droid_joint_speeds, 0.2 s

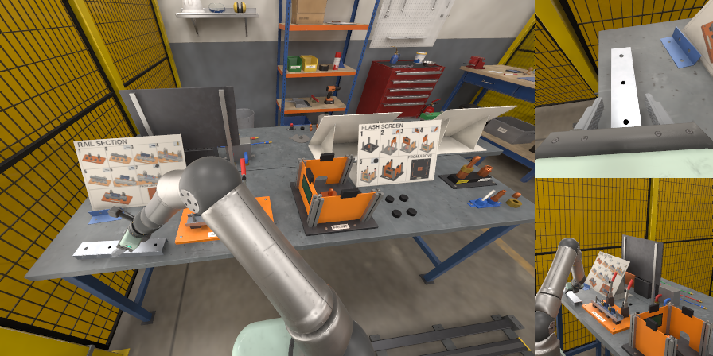R joints -42 44 10 94 90 21 60, 420 593 57, 7 76 -64, 100 -9 0, 68. Torso joints 461. Base. Camera 15 138 659, 74 -10 -67, -14 -99 0

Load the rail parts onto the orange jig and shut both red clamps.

[0.00, 0.12, 0.03, -0.07, 0.10, -0.04, -0.13, 0.38, 0.000, 0.000, 0.000, 0.00]
